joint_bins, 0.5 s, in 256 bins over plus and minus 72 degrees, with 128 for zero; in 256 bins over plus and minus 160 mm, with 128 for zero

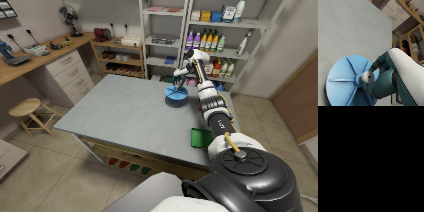R joints 49 44 62 61 -92 -49, 545 -516 989, 0 0 -100, 82 57 0, 14, tips 15 27 124, 15 66 125, 7 45 62, -10 42 56, -22 42 51. Torso joints 358. Base. Head -33 45. Camera 75 -50 1460, 57 -38 -73, -54 -84 1

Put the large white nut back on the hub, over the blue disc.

122 128 131 128 135 133 0 128 130 127 128 126 128 128 128 128 128 128 128 128 128 128 128 128 128 128 128 128
